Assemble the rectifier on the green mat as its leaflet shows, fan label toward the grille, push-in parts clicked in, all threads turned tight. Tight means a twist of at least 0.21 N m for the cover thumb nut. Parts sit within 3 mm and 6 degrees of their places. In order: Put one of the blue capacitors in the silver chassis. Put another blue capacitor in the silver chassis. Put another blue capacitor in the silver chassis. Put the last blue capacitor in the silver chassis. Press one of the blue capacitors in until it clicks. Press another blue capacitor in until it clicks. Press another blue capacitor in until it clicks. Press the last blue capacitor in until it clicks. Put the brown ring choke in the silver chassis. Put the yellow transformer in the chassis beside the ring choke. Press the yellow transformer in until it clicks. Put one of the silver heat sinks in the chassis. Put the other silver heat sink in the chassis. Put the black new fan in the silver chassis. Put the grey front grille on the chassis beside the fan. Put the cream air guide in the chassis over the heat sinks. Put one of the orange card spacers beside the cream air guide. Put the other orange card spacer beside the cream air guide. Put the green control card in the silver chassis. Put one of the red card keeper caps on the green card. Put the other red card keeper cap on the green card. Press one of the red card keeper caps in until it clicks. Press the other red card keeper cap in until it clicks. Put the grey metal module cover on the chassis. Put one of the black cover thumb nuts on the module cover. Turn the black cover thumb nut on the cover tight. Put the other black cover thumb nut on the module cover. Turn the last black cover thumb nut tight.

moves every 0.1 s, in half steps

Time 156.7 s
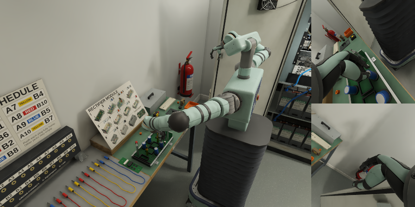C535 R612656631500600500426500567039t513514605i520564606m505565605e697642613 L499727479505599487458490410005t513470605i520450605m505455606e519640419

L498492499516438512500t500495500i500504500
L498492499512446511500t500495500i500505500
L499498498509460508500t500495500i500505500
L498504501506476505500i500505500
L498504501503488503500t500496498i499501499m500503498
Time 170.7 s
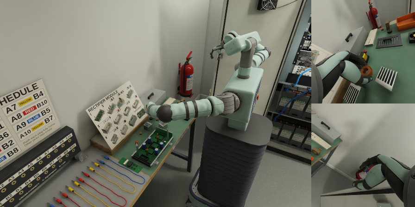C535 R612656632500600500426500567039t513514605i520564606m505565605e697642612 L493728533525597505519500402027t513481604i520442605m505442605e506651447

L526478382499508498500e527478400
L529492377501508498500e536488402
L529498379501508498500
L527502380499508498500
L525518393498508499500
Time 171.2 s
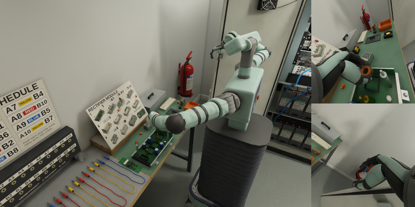C535 R612656631500600500426500567039t513514605i520564606m505565605e697642612 L501726501525597504512501401027t513481604i520442605m505442605e517646420

L520536417
L514546448499502498500
L506546477
L503534495
hold
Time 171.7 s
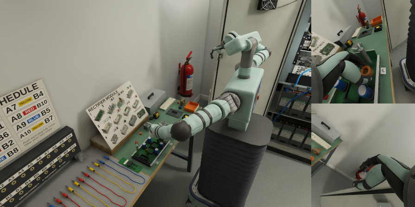C535 R612656631500600500426500567039t513514605i520564606m505565605e697642612 L504736489527596503510500400027t513481604i520442605m505442605e521651415

L502500499
hold
hold
hold
hold
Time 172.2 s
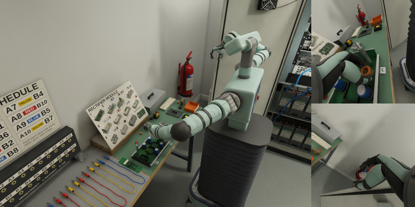C535 R612656631500600500426500567039t513514605i520564606m505565605e697642613 L504738489526596503510500400027t513481604i520442605m505442605e521651415

L501494502
hold
hold
hold
L504500499
L506502500499500502500
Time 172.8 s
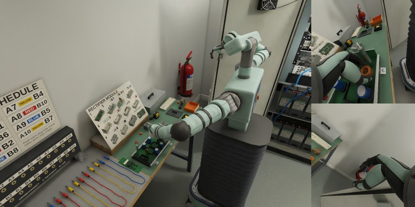C535 R612656631500600500426500567039t513514605i520564606m505565605e697642613 L504738489526596503510500401027t513481604i520442605m505442605e521651415

L504502501
L502504499
L502506499
L502506499
L501512498
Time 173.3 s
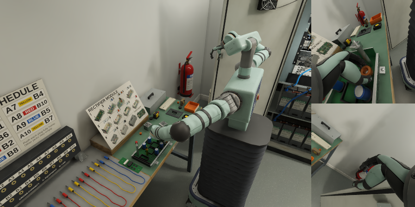C535 R612656631500600500426500567039t513514605i520564606m505565605e697642613 L504740489525597502510500400027t513481604i520442605m505442605e520652415

L501518498
L502512499
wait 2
Lt500490498i499505499m500505499
L501498498t500497500i500502500m500502500
Lt500501500i500499500m500499500
Lt500501500i500499500m500499500
Lt500502500i500498500m500498500
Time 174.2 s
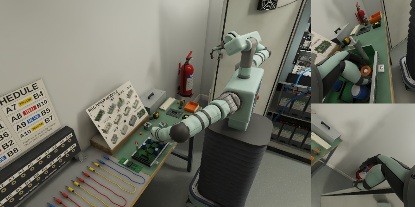C535 R612656631500600500426500567039t513514605i520564606m505565605e697642612 L504743489525597502510500400031t513483605i520439605m505439606e520654416

Lt500502500i500498500m500498500
Lt500505500i500495500m500494500
Lt500506500
Lt500506500
Lt501506500
Lt501506500
Lt502507500m500497500
L501494498
L498472501500502500500e497478503
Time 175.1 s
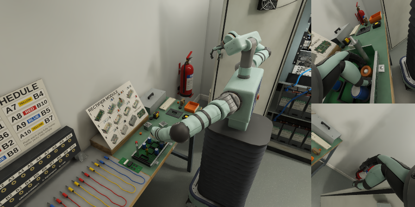C535 R612656631500600500426500567039t513514605i520564606m505565605e697642613 L504742489525597502510500400039t511486604i520435605m506435605e520654416

L494448508501504502500t503507501e495466506
L488434539499510504500m500501500e490474515
L485432571500518506500t500498500m500501500e476486538
Re498500501 L484452596501524510500t499495500e461498566
L482476609501528512500
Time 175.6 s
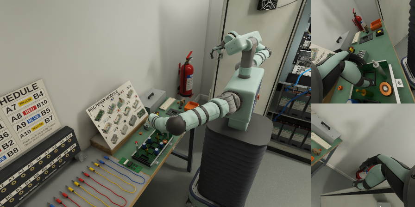C535 R612656631500600500426500567039t513514605i520564606m505565605e697642612 L501728503520598499497500400044t513490605i520435605m505434605e515649424

L481490614501532512500t499497500
L480492616504534513500
L481496614504534513500
L483496613506534513500e482528616
L485496613506532513500
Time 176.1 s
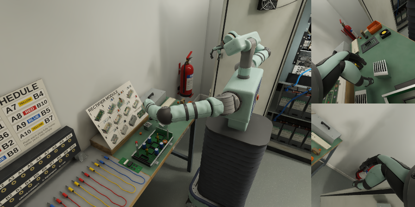C535 R612656631500600500426500567039t513514605i520564606m505565605e697642613 L494727535509600497465500406041t513488605i520435605m505434605e506657453

L484498609506528513500
L482500597507522510500
L485500584507516508500
L490506559504510505500
L493510533501506504500
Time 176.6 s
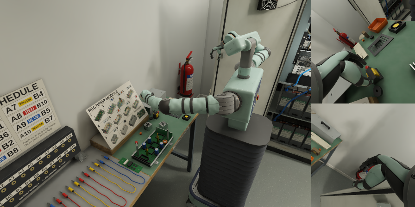C535 R612656632500600500426500567039t513514605i520564606m505565605e697642613 L490728560501600499447500415041t513488605i520435605m505434605e509664481

L498506513
L501500502502500501500
hold
hold
hold
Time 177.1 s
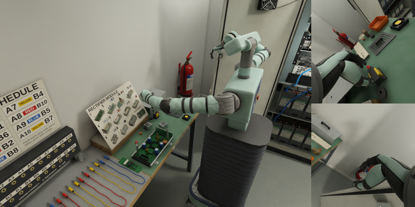C535 R612656631500600500426500567039t513514605i520564606m505565605e697642613 L489729563500600500446500416041t513488605i520435605m505434605e510665484

hold
L499498496
hold
hold
hold
L503520495t500505500i500494500m500495500
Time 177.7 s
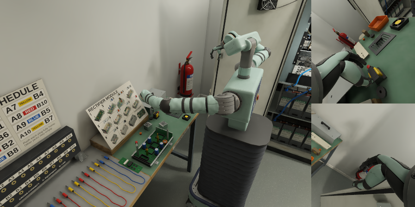C535 R612656631500600500426500567039t513514605i520564606m505565605e697642613 L489730562500600500446500416041t513488605i520434605m505434605e510665484

L505540494t500508500i500491500m500492500
L505542496
L503532497m500496500
L503516497
hold
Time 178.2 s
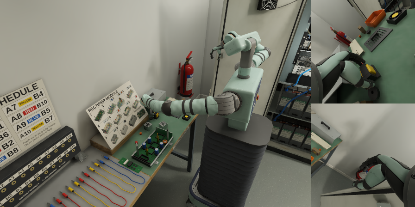C535 R612656632500600500426500567039t513514605i520564606m505565605e697642613 L490739562500600500446500416057t512495605i520426605m505426605e512671486

hold
L501496496498500501500
hold
hold
Lt500498500i500502500m500503500
Lt500496500i500504500m500505500
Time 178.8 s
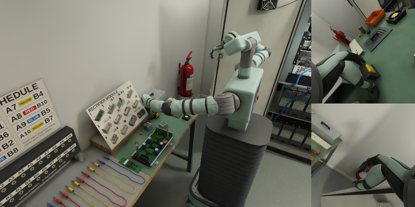C535 R612656632500600500426500567039t513514605i520564606m505565605e697642613 L490739562500600499446499416055t513495605i520427605m505427605e512671486

Li500505500m500505500
L501498498t500496500i500505500m500505500
Lt500496500i500505500m500505500
Li500505500m500505500
Lt500496500i500505500m500505500
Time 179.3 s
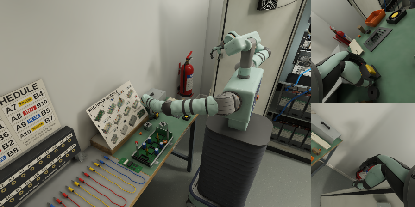C535 R612656632500600500426500567039t513514605i520564606m505565605e697642613 L490739562500600499446499416043t513490605i520434606m505435606e512671486

Lt500496500i500505500m500499500
Li500502499m500502499
Lt501485498i499506499m500508498
Lt502475495i498512498m500513497
Lt502473493i498514497m499513496
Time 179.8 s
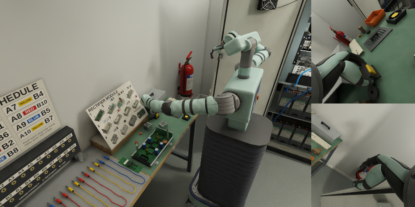C535 R612656632500600500426500567039t513514605i520564606m505565605e697642613 L490739562500600499446499416039t513487605i520436605m506436605e512671486

L501490498t502472493i499515497m499515496
L500466494502494499500i499515497
L501436489500486500500
L502404477501468502500t502471492
L504388457500450500500
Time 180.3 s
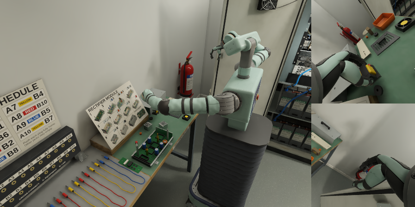C535 R612656632500600500426500567039t513514605i520564606m505565605e697642612 L490723559499600499463499407038t513487605i520437605m505437606e507662477

L508404427500438500500
L511430403500430500500
Re499500502 L514460390501426498500e512390399
L514484383501426498500e524410410
L516496383501426496500
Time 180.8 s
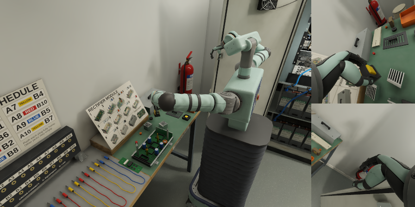C535 R612656631500600500426500567039t513514605i520564606m505565605e697643613 L493711531500600500528500404038t512487605i520437605m505437606e508634447

L516504385499426496500
L513522386500428500500
L510544393501430502500
L508564421500442500500
L505578453498456501500
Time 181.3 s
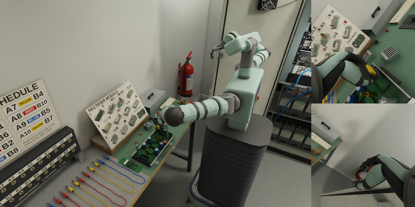C535 R612656631500600500426500567039t513514605i520564606m505565605e697643613 L496723506501600501578500438038t512487605i520437605m505437606e514639427

L503572476498472501500
L501550489500484500500
L500524494
L503506495
hold
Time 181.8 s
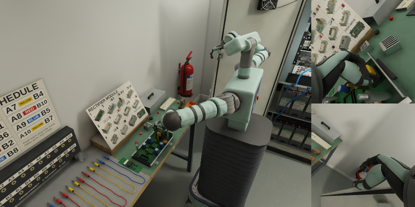C535 R612656631500600500426500567039t513514605i520564606m505565605e697643613 L497733503501600501585500447038t512487605i520437605m505437606e513648428

hold
L502498501497500503500
L503500503495500504500
L502502501
L502504499e497500505
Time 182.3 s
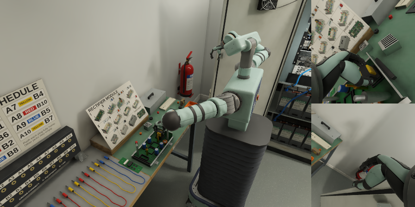C535 R612656631500600500426500567039t513514605i520564606m505565605e697643613 L497734504499600498585500447038t512487605i520437605m505437606e512649430

L501504498e498502507
L501504498e498502507
L501506498
L502506499
L502504499
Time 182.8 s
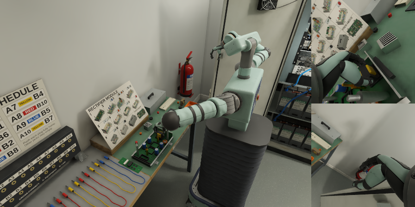C535 R612656631500600500426500567039t513514605i520564606m505565605e697643613 L497736504499600499585500447038t512487605i520437605m505437606e511649431

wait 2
Lt502478495i499511498m500511497
Lt500493499i500504499m500504499
L502498499t500501500i500499500m500499500
Lt500501500
Lt500501500i500498500m500498500
Lt500501500i500498500m500498500
L501498498t500505500i500494500m500494500
Lt501507500i500492500m500492500
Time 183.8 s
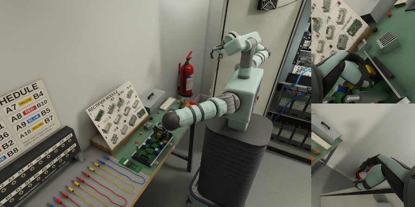C535 R612656631500600500426500567039t513514605i520564606m505565605e697643613 L497737504499600499585500447049t512493605i520431605m505431606e511650431

Lt501505500
Lt500502500
L501494498
L502476499500504500500t500499500
L502460499499512498500
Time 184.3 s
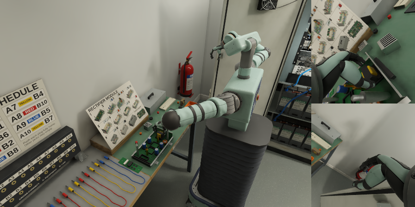C535 R612656631500600500426500567039t513514605i520564606m505565605e697643613 L497733504499600498583500444057t513496605i520426605m505426606e512648430

L501458498499524496500
L499464498501532496500
L499476498501524496500
hold
hold
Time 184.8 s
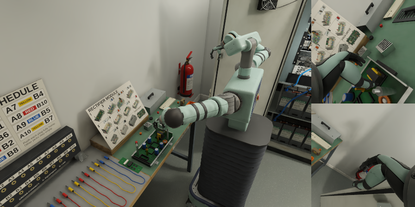C535 R612656631500600500426500567039t513514605i520564606m505565605e697643613 L497728504502600498572497430057t513495605i520426605m505426606e514641426

hold
L499502496500506500500t500498500i500503500m500503500
L496506493500510500500t500496500i500505500m500505500
L496504495500508500500i500505500m500505500
Lt500496500i500505500m500505500
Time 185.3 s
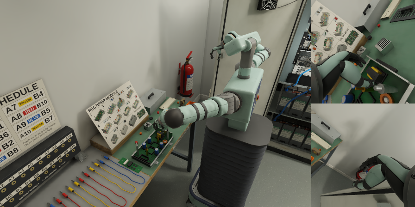C535 R612656631500600500426500567039t513514605i520564606m505565605e697643613 L496729503502600498568497427049t513492605i520431605m505431606e514642426

Lt500496500i500505500m500506500
L501496498t500496500i500505500m500506500
Lt500496500i500505500m500506500
Lt500496500i500505500m500506500
Lt500496500i500505500m500506500
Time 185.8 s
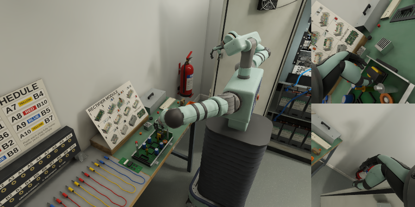C535 R612656631500600500426500567039t513514605i520564606m505565605e697643613 L496729503502600498568497427036t513487605i520438605m505439606e514641426

Lt500496500i500505500m500506500
Lt500495500i500505500m500506500
Lt500495500i500505500m500506500
Lt500494500i500505500m500506500
Lt500494500i500506500m500506499
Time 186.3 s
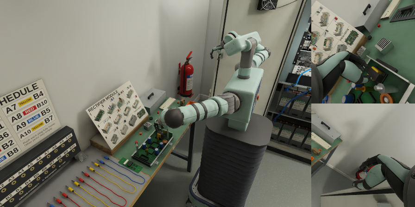C535 R612656631500600500426500567039t513514605i520564606m505565605e697643613 L496729503502600498568497427019t513479605i520447605m505449606e514641426

Lt500494500i500506500m500506499
Lt500494500i500506500m500506500
Lt500494500i500506500m500505500
Lt500494500i500506500m500504500
Lt500494500i500506500
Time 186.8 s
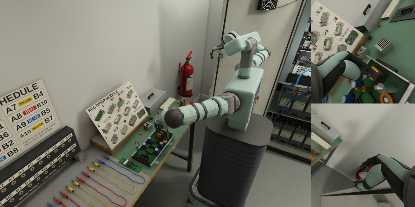C535 R612656631500600500426500567039t513514605i520564606m505565605e697643613 L496729503502600498568497427002t513470605i521455606m505457605e514641426

Lt499494500
L502500499t499494500
L506508498t500496498i499502499m500502499
L508516500499500498500t501494498m500503499
L506516500t501497499m500502499
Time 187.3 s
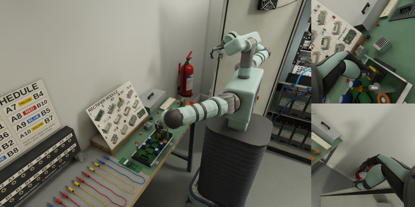C535 R612656631500600500426500567039t513514605i520564606m505565605e697643613 L497732503503600497568496427000t512466605i519460605m505459605e514643427

L502514499t501495499
L501512498
L501520498t501492498i500501500m500502499
L499528498t502490496i499502499m499503498
L499532496
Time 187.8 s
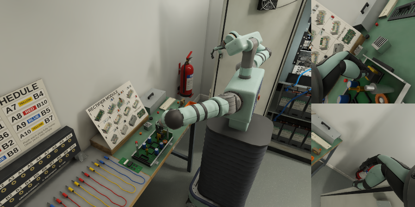C535 R613656631499600500426499567039t513514605i520564606m505565605e697643613 L498733503503600498568497427000t510465604i519461605m505459605e513645427

L497532497t503489496i499503499m499504498
L495532497t504488496i499504499m500506498
hold
hold
L495514497t503488496i499502499m499504498
L494496500t502501500i502491502m500492501
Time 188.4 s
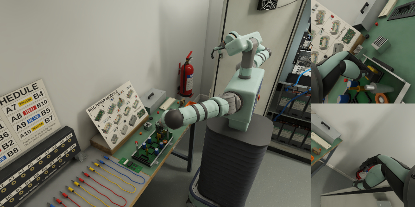C535 R613656631500600500426500567039t513514605i520564606m505565605e697643613 L497733503503600497568496427000t511465604i519460605m505459605e513644427

L483482507505498494500t502523502i504473503m502474502
L471472515513496488500t501536501i503463501m501466501e499476504
L457478525526494476500t500532500i501471499m500473500e494478514
Re501496498 L447488534537490464500i497482497m499483498e486478537
L451496533540490465500m499492499
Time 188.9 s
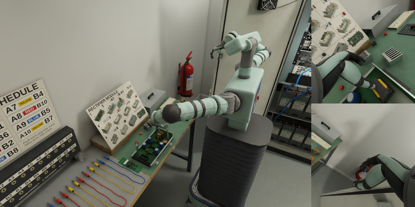C535 R612656631500600500426500567039t513513605i520564606m505565605e697642613 L487729510524595519571496430066t512500605i521421605m506422606e512639432

L455496526534490473500
L456492519529492479500i500499500e482460595
L455496517529492479500e486506560
Re500500500 L459502522532492474500e486544537
L461508522530492475500e486562525
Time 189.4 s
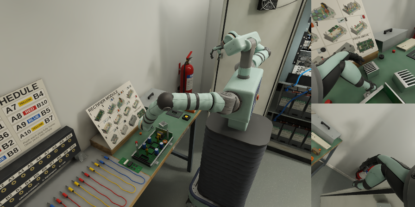C535 R612656632500600500426500567039t513514605i520564606m505565605e697642613 L475729518542578547576499434070t512502605i520419605m505420605e507636452

L470514517522494483500e491562511
L482518511514496490500e496550501
hold
hold
hold
